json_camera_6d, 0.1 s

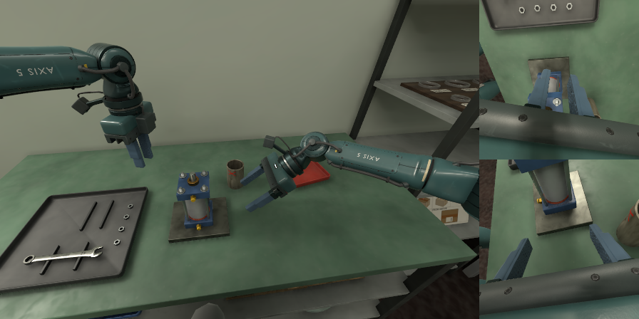R 23 91 552, -76 57 30, -13 -59 79, 85. L -229 -4 491, -1 80 60, 17 -59 79, 26. Base. Camera 501, 0 -79 -61
{"right": {"position": [0.023, 0.091, 0.552], "rotation": [-0.636, -0.562, -0.529, -0.134, -0.594, 0.793], "gripper": 0.085}, "left": {"position": [-0.229, -0.004, 0.491], "rotation": [-0.986, -0.105, 0.131, 0.168, -0.590, 0.790], "gripper": 0.026}, "base": [0.000, 0.000, 0.000]}

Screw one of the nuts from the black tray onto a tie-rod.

{"right": {"position": [0.023, 0.091, 0.552], "rotation": [-0.636, -0.562, -0.529, -0.134, -0.594, 0.793], "gripper": 0.085}, "left": {"position": [-0.289, 0.008, 0.513], "rotation": [-0.976, -0.136, 0.172, 0.219, -0.584, 0.782], "gripper": 0.026}, "base": [0.000, 0.000, 0.000]}
